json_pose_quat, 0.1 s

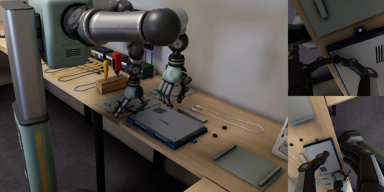R 356 -379 1032, 0 -1 -100, -100 0 0, 36, tips 0 -28 145, 23 26 146, 0 26 147, -23 26 147. L 353 -66 834, 1 0 -100, 98 -22 1, 16, tips 0 19 129, 23 -95 135, 0 -14 130, -23 -95 135. Base. Camera -277 -1212 1532, 47 78 -42, 86 -50 2
{"right": {"position": [0.356, -0.379, 1.032], "rotation": [0.003, 0.706, -0.709, 0.001], "gripper": 0.036, "thumb": [0.000, -0.028, 0.145], "index": [0.023, 0.026, 0.146], "middle": [0.000, 0.026, 0.147], "ring": [-0.023, 0.026, 0.147]}, "left": {"position": [0.353, -0.066, 0.834], "rotation": [0.003, 0.781, 0.624, 0.004], "gripper": 0.016, "thumb": [0.000, 0.019, 0.129], "index": [0.023, -0.095, 0.135], "middle": [0.000, -0.014, 0.130], "ring": [-0.023, -0.095, 0.135]}, "base": [0.000, 0.000, 0.000]}

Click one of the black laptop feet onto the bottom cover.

{"right": {"gripper": 0.035, "middle": [0.000, 0.025, 0.147]}, "left": {"position": [0.353, -0.065, 0.827], "rotation": [0.003, 0.781, 0.624, 0.003], "gripper": 0.013, "thumb": [0.000, 0.018, 0.129], "index": [0.023, -0.096, 0.134], "middle": [0.000, -0.013, 0.130], "ring": [-0.023, -0.096, 0.134]}}
